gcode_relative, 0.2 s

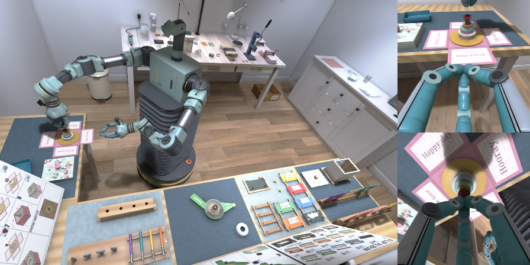R 637 -215 102, 0 0 -100, -98 18 0, 0, tips 0 -7 147, 7 4 147, -6 4 148. L 501 -88 42, 74 -62 -27, -46 -75 48, 0, tips 0 8 146, 6 -4 147, -7 -4 146. Base. Camera 872 694 987, -62 -31 -72, -61 77 19

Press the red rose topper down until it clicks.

T1 G91 G1 X-0.2 Y-0.1 Z-4.3
T2 G91 G1 X0.0 Y0.0 Z0.0 A0.0 B0.0 C0.0 S0.4
